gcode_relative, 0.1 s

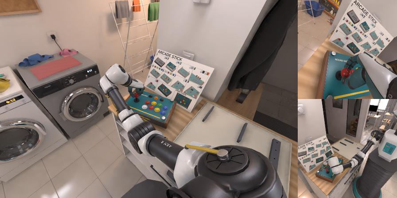R 563 -347 112, 0 0 -100, 1 -100 0, 27, tips 16 27 124, 23 69 125, 6 68 125, -10 42 56, -22 42 51. Base. Head -38 42. Camera 72 -55 611, 57 -45 -69, -61 -79 2

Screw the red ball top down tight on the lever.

G91 G1 X0.0 Y0.0 Z0.0 A0.1 B0.0 C0.5 S12.7
M100 (thumb) -0.5 -3.6 1.1
M100 (index) 0.5 2.1 0.5
M100 (middle) 0.0 2.0 1.0
